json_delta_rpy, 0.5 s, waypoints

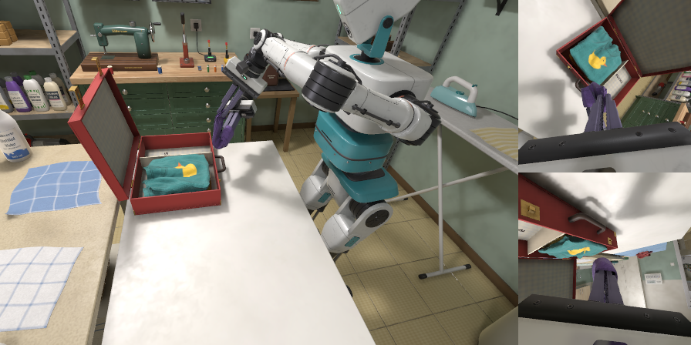R 487 -96 163, 52 78 -34, -75 61 26, 4. L 492 -90 263, 46 -21 -86, 72 -48 50, 7. Base. Camera 618 729 681, -24 -74 -63, -96 26 7

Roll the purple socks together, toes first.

{"right": {"position": {"x": -0.6, "y": -0.6, "z": -0.2}, "rotation": {"roll": 14.4, "pitch": 25.3, "yaw": -7.4}, "grip": 0.00}, "left": {"position": {"x": 0.1, "y": -0.6, "z": -13.2}, "rotation": {"roll": -3.1, "pitch": 1.7, "yaw": -1.9}}}
